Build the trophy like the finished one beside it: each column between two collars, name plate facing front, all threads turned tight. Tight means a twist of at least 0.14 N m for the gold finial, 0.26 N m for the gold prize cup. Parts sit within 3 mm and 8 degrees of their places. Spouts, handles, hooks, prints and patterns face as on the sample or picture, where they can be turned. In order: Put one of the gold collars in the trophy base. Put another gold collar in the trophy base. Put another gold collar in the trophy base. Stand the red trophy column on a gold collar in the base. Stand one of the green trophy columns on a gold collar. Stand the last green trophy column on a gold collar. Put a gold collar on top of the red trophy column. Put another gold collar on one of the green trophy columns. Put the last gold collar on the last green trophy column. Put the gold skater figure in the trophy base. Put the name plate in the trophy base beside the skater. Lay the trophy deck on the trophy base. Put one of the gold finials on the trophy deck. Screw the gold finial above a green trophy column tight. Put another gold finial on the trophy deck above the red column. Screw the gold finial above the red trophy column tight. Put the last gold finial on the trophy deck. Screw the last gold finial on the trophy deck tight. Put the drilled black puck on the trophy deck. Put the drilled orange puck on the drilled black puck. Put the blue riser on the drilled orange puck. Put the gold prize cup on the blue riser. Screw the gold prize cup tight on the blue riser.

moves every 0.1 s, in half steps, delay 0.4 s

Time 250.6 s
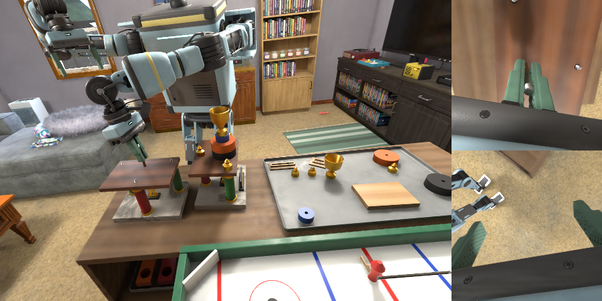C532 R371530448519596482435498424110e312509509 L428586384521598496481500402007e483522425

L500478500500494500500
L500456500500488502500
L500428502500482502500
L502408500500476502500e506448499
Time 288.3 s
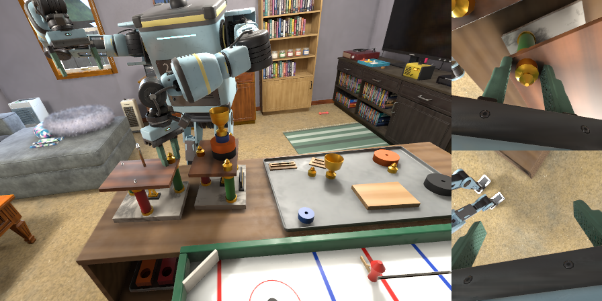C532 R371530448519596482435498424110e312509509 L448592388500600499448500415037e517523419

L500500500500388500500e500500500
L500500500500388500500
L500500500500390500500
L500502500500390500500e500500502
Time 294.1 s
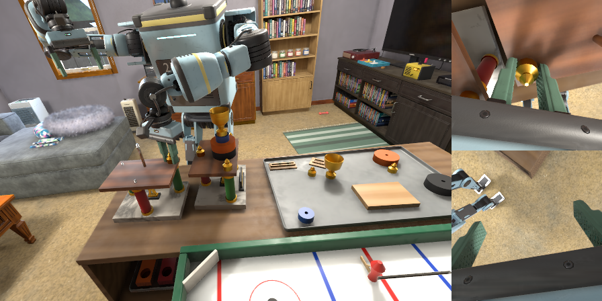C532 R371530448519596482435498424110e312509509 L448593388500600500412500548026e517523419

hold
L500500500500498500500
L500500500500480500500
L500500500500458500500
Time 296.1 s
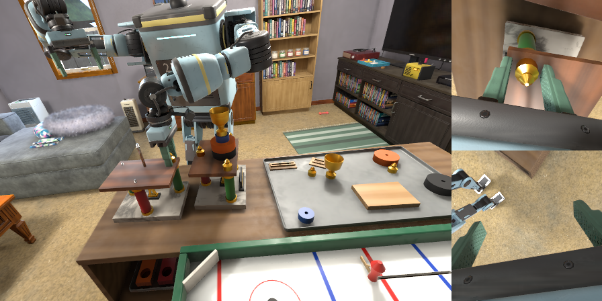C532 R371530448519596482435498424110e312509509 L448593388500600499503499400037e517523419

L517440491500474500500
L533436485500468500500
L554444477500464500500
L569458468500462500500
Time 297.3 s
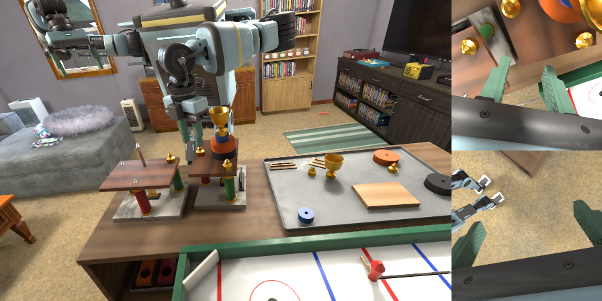C532 R371530448519596482435498424110e311509509 L472572378500600500584500445041e536513421

L581508487500462498500
L581514489500462500500
L581520491500464500500
L583526495500464500500
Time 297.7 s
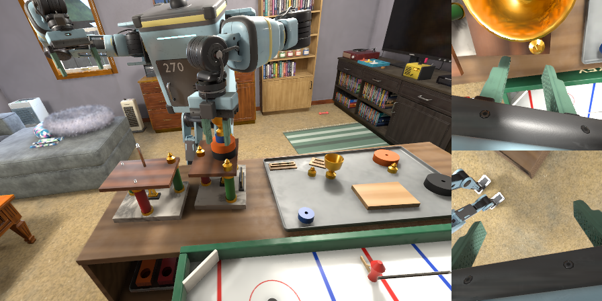C532 R371530448519596482435498424110e311509509 L490571373499600500596501470041e547513425

L581530497500462500500
L580534501500462500500e540508528
L580538503500464500500e538506527
L580542507500464500500
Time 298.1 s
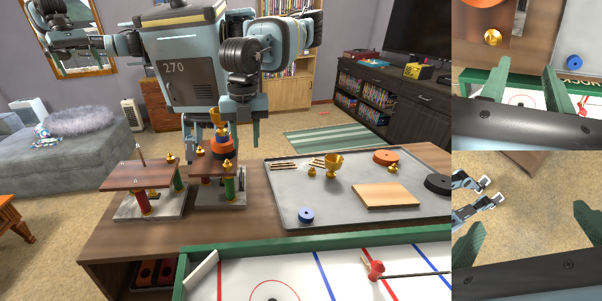C532 R371530448519596482435498424110e311509509 L508574370500600500600500498041e557515430

L579550511500462498500
L579552513500462498500
L577554515500464500500
L577558517498464500500
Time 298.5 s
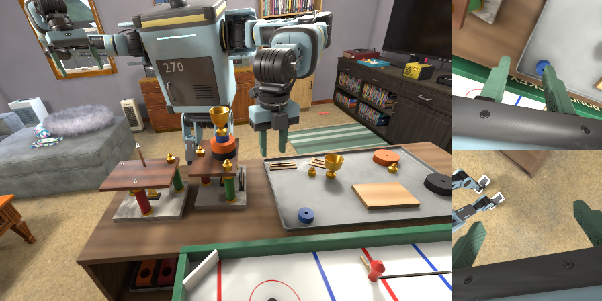C532 R371530448519596481435498424110e312509509 L525581370500600500597500526041e565517436

L577558517498464500500
L571554516500466500500
L557542513500474500500
L539530510500482500500
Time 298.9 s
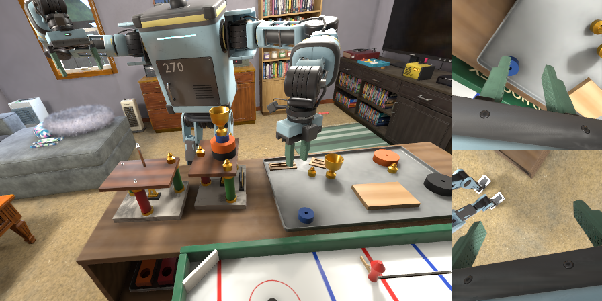C532 R371530448519596482435498424110e311509509 L542592373500600500586500551041e573521442

L520516504500490500500
L506506501
hold
hold
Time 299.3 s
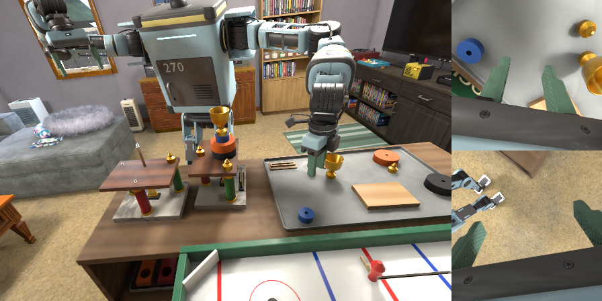C532 R371530448519596482435498424110e311509509 L557604377500600500571500570041e577525447

R500504500 L500496500
R500514498502500500500e499528486 L500494498e504498500
R500524498e498552474 Le510504501
R498534498502500500500e497564470 L498500500500500500500e516518503
R498532500e497566472 Le517524508
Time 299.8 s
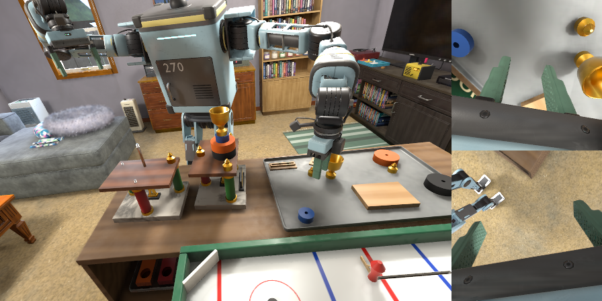C532 R371530448519596482435498424110e311509509 L560606377500600500568500574041e578525448

R500532502500500500500e499566472 Le517528508
R502532500e499564472 L500496500e514530505
R502532500e499560472 L502500500e512532505
R500524500e500552478 L502498498e510528503
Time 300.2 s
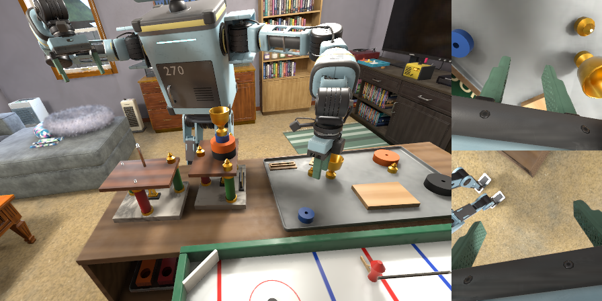C532 R370536447519597483435500424110e311518505 L560606377500600500568500573041e579527448

R500520502498500500500e502542480 L500502500e506524503
R502510502e501530486 Le504514500
Re503520488
R500498500
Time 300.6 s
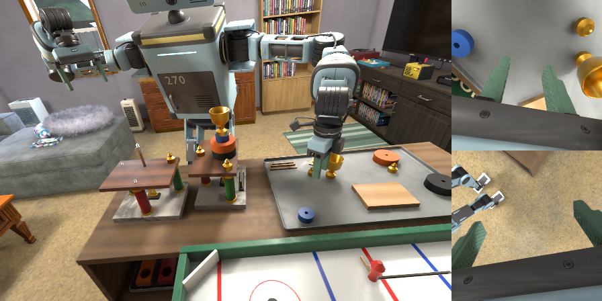C532 R370543448519597483435500424110e311532499 L560606377500600499568500573041e582533449

hold
hold
hold
L503508514500486500500
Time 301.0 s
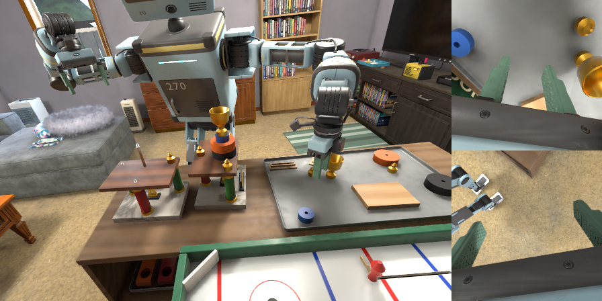C532 R371545448519596482434499424110e311539495 L560605377500600499568501573041e583537450

L505514529500472500500
L507516537500466500500
L507516539500464500500
L506516541500464500500
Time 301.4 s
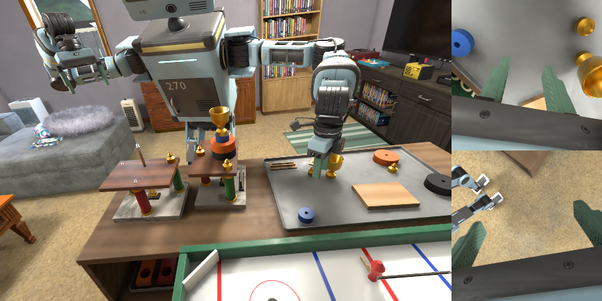C532 R370545448519596482435499424110e311539495 L560606377500600500568500573041e583537449

L507516539500464500500
L507516539502464500500
L507518539502464500500
L507516539500464500500
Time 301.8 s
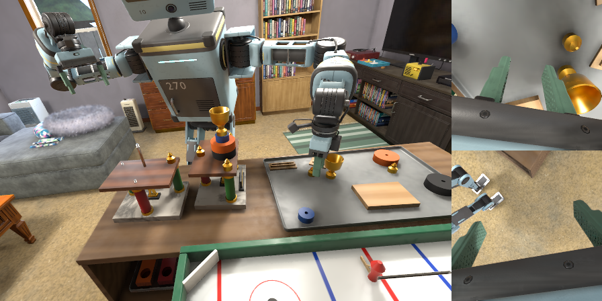C532 R371545448519596482435499424110e311539495 L561609384500600499549500587041e587537455

L507516539500464500500
L507514537500466500500
L505514531500470500500
L502508518500482500500
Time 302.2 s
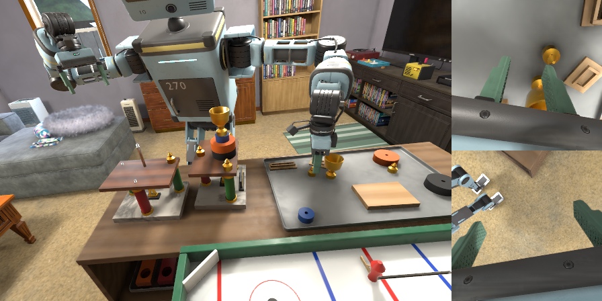C532 R370545448519596482435499424110e311539495 L563612392500600500524500597041e590537462

L501502506
hold
hold
L500520498
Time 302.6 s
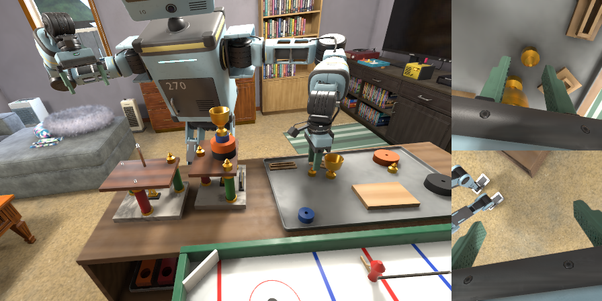C532 R370545448519596482435499424110e311539495 L564615400501600500499500600041e592536468

L500540498
L500548500
L500542500
L500526500
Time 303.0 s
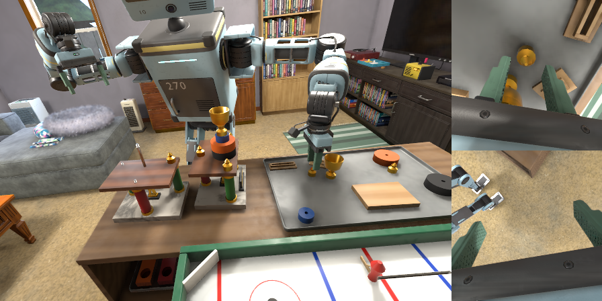C532 R370545448519596482435499424110e311539495 L564616401500600500496501600041e592536468

L500510500500500502500
L500502500
hold
hold
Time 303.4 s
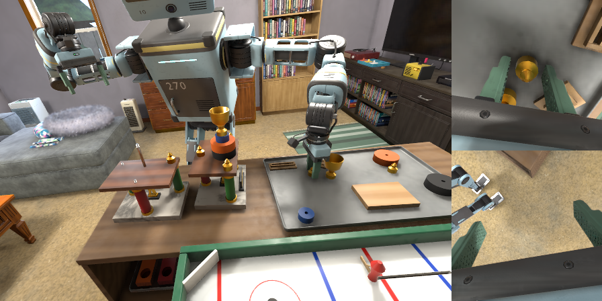C532 R371545448519596482435499424110e311539495 L564625401501600500496500600041e591538465

L500500500500500500483
hold
L500502500
hold
hold
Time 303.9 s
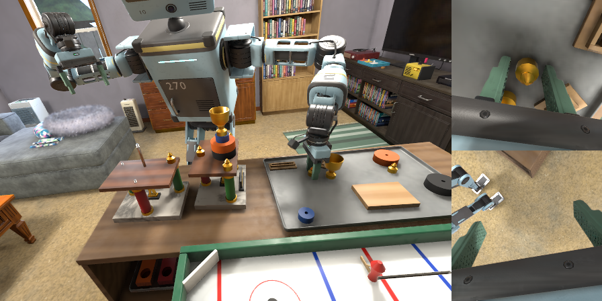C532 R371545448519596482435499424110e311539495 L564626400500600500496500600041e591538465

hold
L489490491
L474476480
L455460468
L441450459
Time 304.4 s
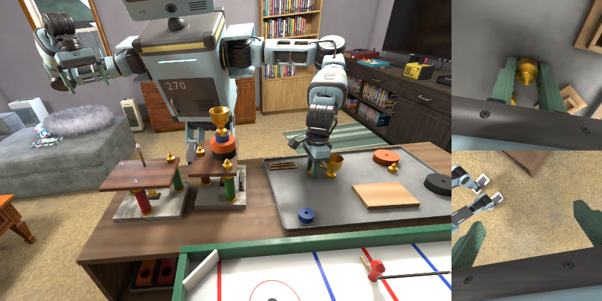C532 R370545448519596482435499424110e311539495 L564626400500600500496500600026e591538465

L434442454
L432438452e473494445
L432438450
L432438450
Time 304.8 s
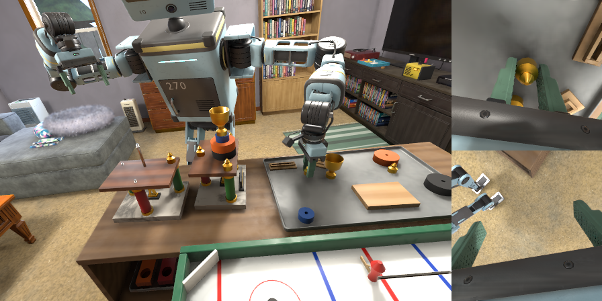C532 R371545448519596482435499424110e311539495 L557620396500600500496500600026e590538462

L430438450
L430438450
L430440452
L428442451
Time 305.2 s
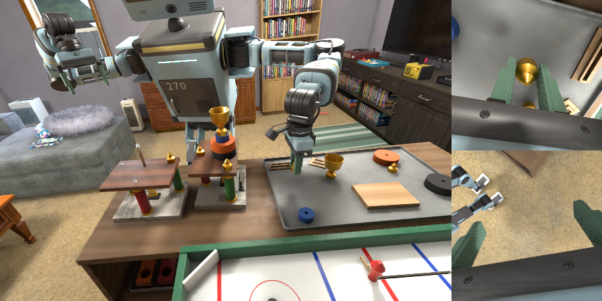C532 R370545448519596482435499424110e311539495 L542606385500600500496500600026e584537451

L424444453e441476442
L420446457
L417450460
L413456462
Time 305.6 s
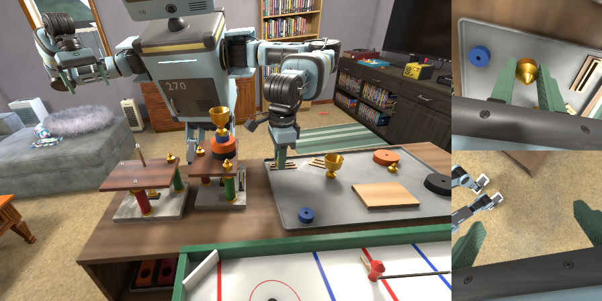C532 R370545448519596482435499424110e311539495 L527593374499600500496500600026e575535438

L409462466
L404468471
L402474477e417480462
L399480481
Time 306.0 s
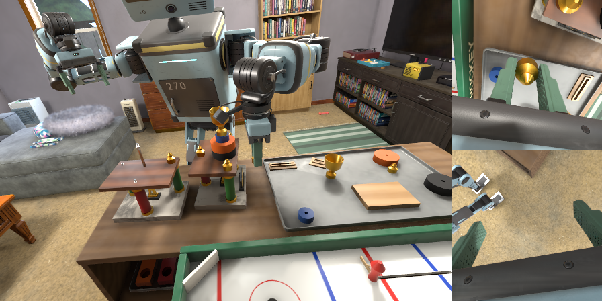C532 R370545448519596482435499424110e311539495 L510582365499600500496500600026e561531426

L399488487
L396494493
L396504499
L395508503
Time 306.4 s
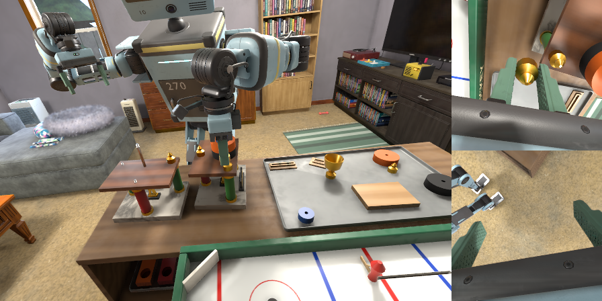C532 R370545448519596482435499424110e311539495 L489576359499600500496500600026e544527417

L397516509e412498492
L398520513
L400526515
L402532519500500500500
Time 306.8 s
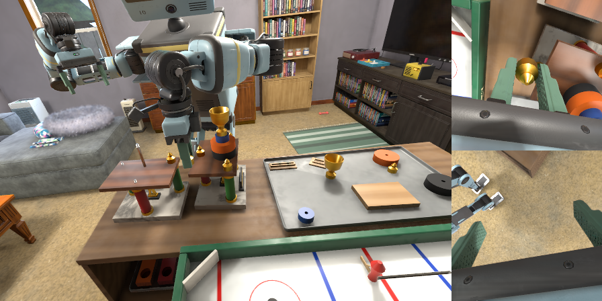C532 R370545448519596482435499424110e311539495 L467575358499600500496500600026e525527412

L410532520
L418530521
L436524518
L457518512
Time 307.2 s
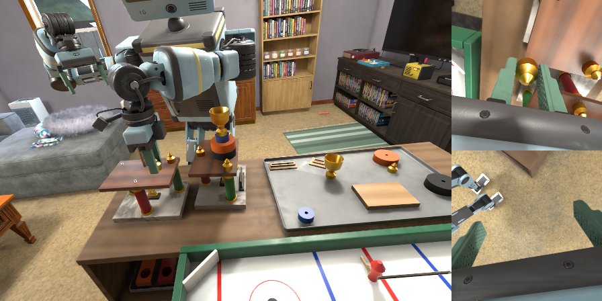C532 R370545448519596482435499424110e311539495 L445580361500600500496500600026e506528411

L480508504
L494504501
hold
hold
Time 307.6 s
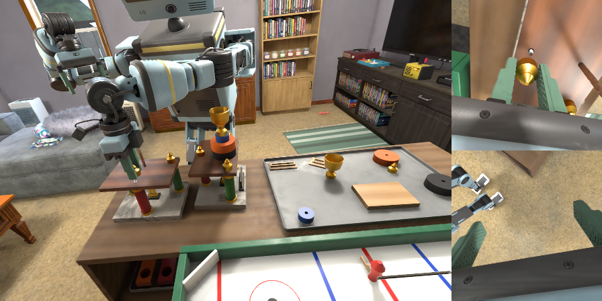C532 R370545448519596482435499424110e311539495 L429586365500600500496500600026e489532414

L500512500
L500524502
L502526502
L502520500
L500512500
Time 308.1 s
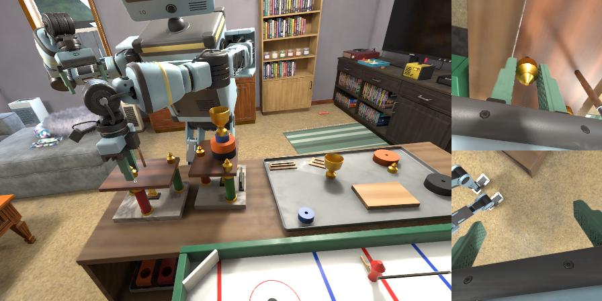C532 R371545448519596482435499424110e311539495 L427587365500600500496500600026e487533415

L500504500500504500500
L500504500500522500500
L500504500500546500500e498494500
L500504500500574500500
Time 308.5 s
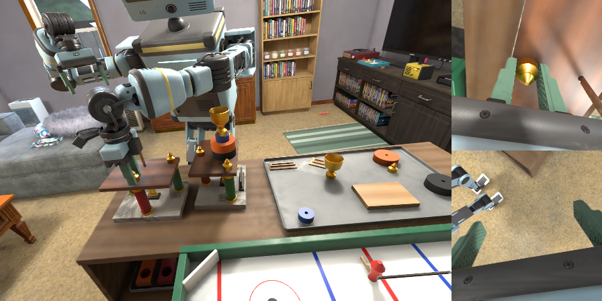C532 R370545448519596482435499424110e311539495 L427591365500600500496500600026e487535415

L500504500500596500500
L500504500500606500500
R500500500 L500504500500608500500
L500504500500608500500e498498500
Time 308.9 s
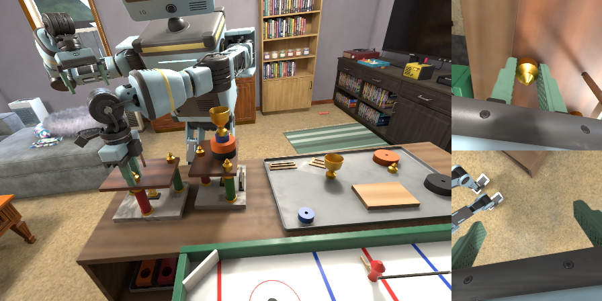C532 R371545448519596482435499424110e311539495 L427591365500600500513500599026e487535415

L500504500500608500500
L500504500500608500500
L500504500500608500500
L500504500500608500500
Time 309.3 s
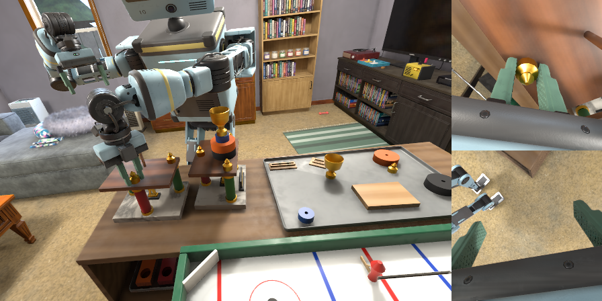C532 R370545448519596482435499424110e311539495 L427592365500600500576500565026e487535415

L500504500500608500500e504496500
L500504500500608500500
L500504500500608500500
L500504500500608500500
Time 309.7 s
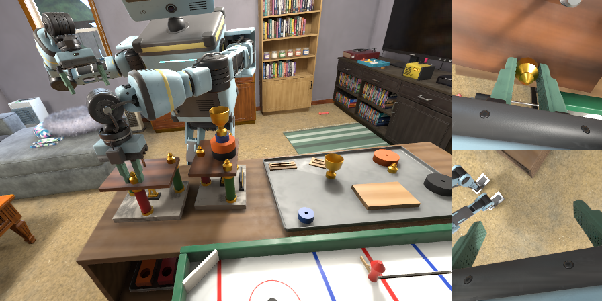C532 R371545448519596482435499424110e311539495 L427592365500600500600500491026e486535415

L500504500500608500500
L500504500500608500500e502498500
L500504500500608500500
L500504500500608500500
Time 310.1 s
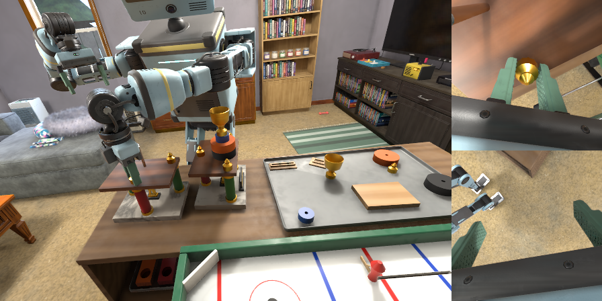C532 R370545448519596482435499424110e311539495 L427592365500600500564500423026e486535415

L500504500500608500500
L500504500500608500500
L500504500500608500500e502496498
L500504500500608500500
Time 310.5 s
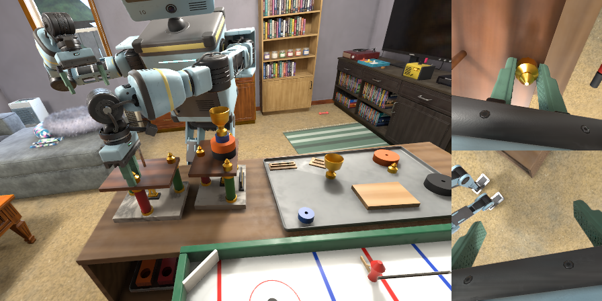C532 R371545448519596482435499424110e311539495 L427592365500600500490500401026e487535415

L500504500500608500500
L500504500500608500500
L500504500500608500500
L500504500500608500500e500498500
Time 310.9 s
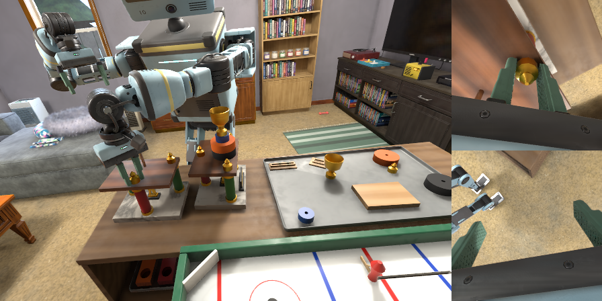C532 R371545448519596482435499424110e311539495 L427592365500600500422500437026e487535415

L500504500500604500500
L500504500500586500500
L500502500500562500500
L500502500500534500500
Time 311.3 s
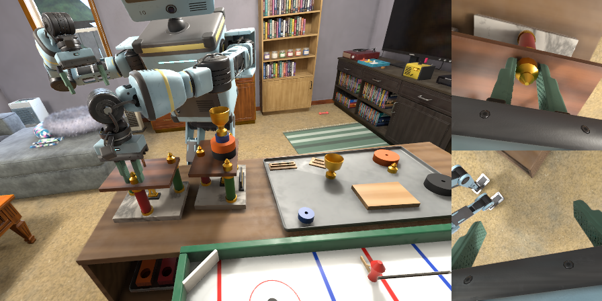C532 R371545448519596482435499424110e311539495 L427592365500600500401500511026e487536414

hold
hold
L500504500500500500511
hold
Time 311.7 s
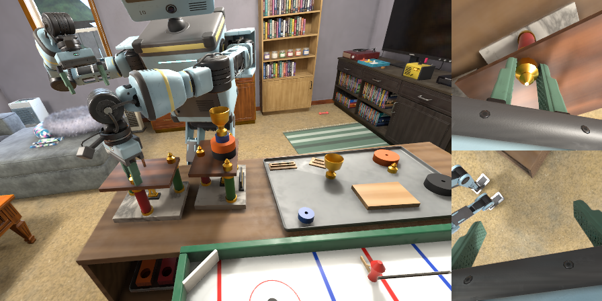C532 R371545448519596482435499424110e311539495 L427592365500600500426500567026e487535415

hold
L500498500
L500498500500496500500
L500498500500478500500
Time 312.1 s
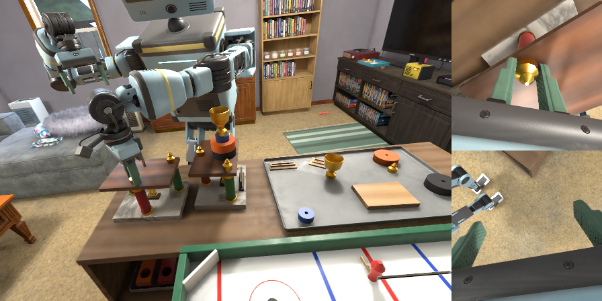C532 R370545448519596482435499424110e311539495 L427592365500600500430500571029e487536414

L500500500500456500500
L500500500500428500500e498494500
L500500500500406500500
L500498500500396500500
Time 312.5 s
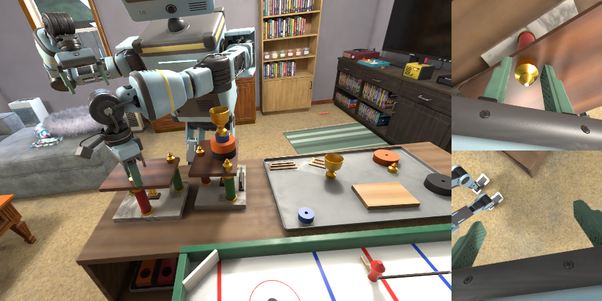C532 R370545448519596482435499424110e311539495 L427592366500600500429500571037e487536414

L500502500502394500500
L500500500500394500500e498498500
L500502500500394500500
L500500500500394500500
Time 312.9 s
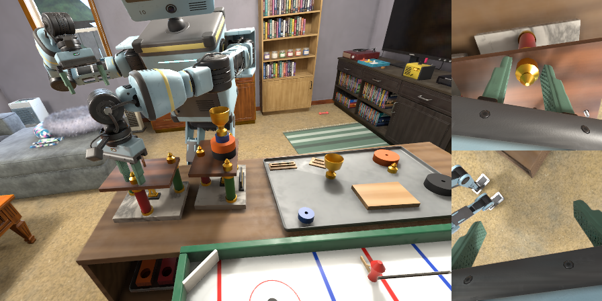C532 R371545448519596482435499424110e311539495 L427592365500600499404500529037e487535415

L500502500500394500500
L500500500500394500500e498494498
L500500500500394500500
L500498500500394500500
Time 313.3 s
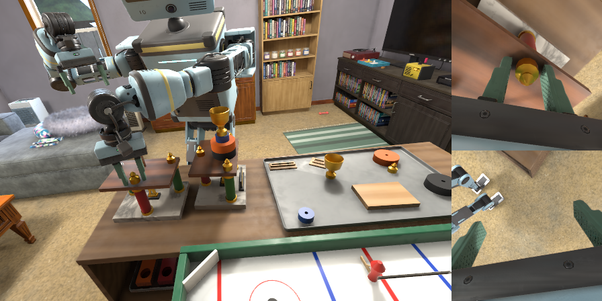C532 R370545448519596482435499424110e311539495 L427592365500600500412500453037e487535415

L500500502500394500500
L500500500500394500500
L500500498500394500500e498496500
L500500500502394500500
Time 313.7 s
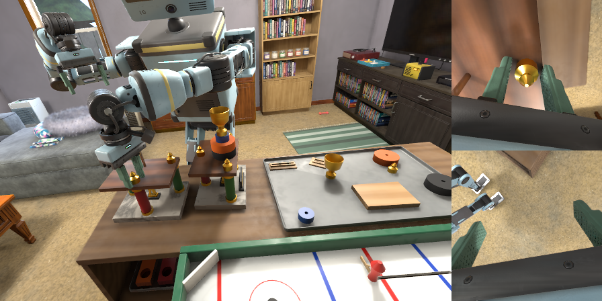C532 R370545448519596482435499424110e311539495 L427592365500600499471499404037e487535415

L500500500500394500500
L500500500500394500500
L500500500500394500500e502496502
L500500500500392500500
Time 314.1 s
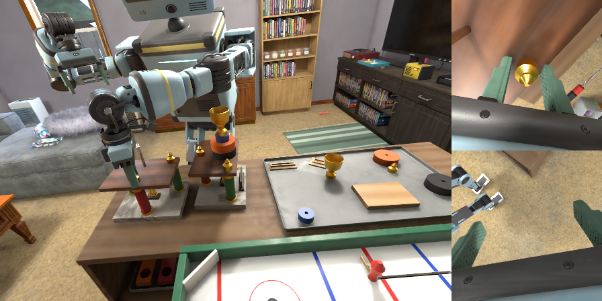C532 R371545448519596482435499424110e311539495 L427592365500600500547500412037e487535415

L500500500500394500500
L500502502500394500500
L500500500500394500500e502496500
L500500500500394500500
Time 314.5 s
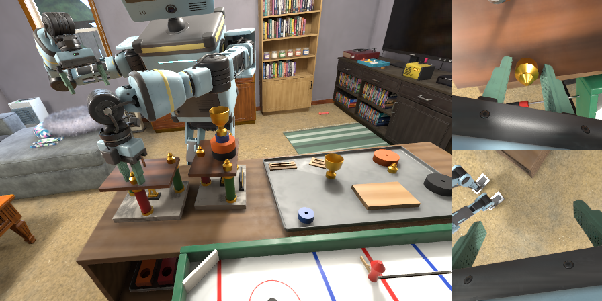C532 R371545448519596482435499424110e311539495 L427592365500600500596500471037e487535415

L500500500500398500500
L500500500500416500500
L500500500500438500500
L500500500500466500500
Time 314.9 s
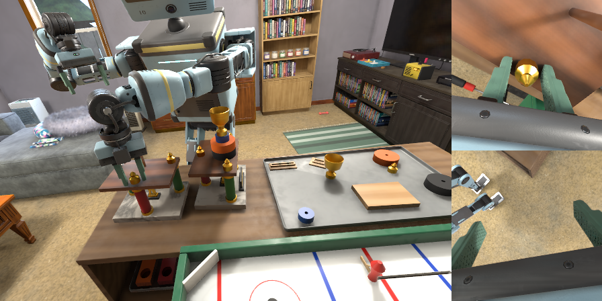C532 R370545448519596482435499424110e311539495 L427592365500600500588500547037e487535415

hold
hold
L500500500500500500487
hold
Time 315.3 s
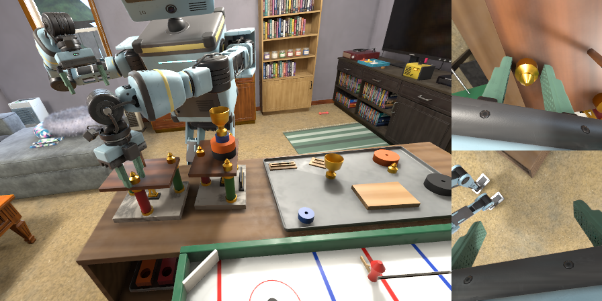C532 R370545448519596482435499424110e311539495 L427592365500600500544500590037e487535415

hold
hold
L500500500500504500500
L500500500500522500500
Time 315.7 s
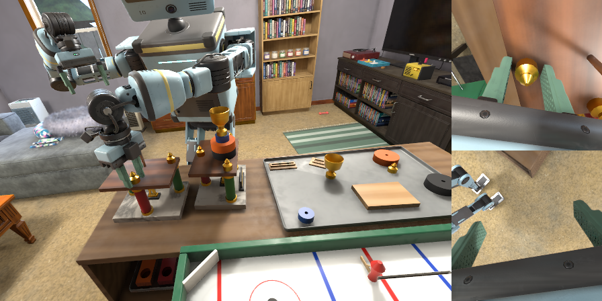C532 R370545448519596482435499424110e311539495 L427592365500600500539500592034e487536415

L500500500500546500500e502494500
L500500500500574500500
L500500500500594500500
L500500500500604500500
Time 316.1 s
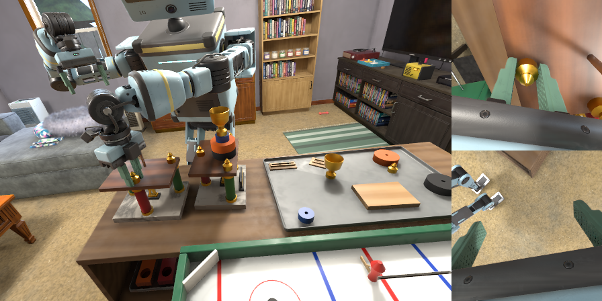C532 R370545448519596482435499424110e311539495 L427592365500600500542500591026e487536415

L500500500500606500500e502498500
L500500500500606500500
L500500500500606500500
L500500500500606500500
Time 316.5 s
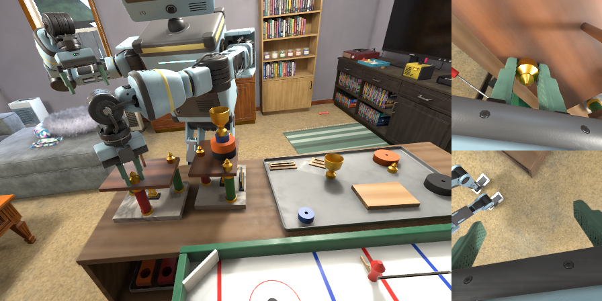C532 R370545448519596482435499424110e311539495 L427592365500600500584500554026e487535415

L500500500500606500500e500496500
L500500500500606500500
L500500500500606500500
L500500500500606500500
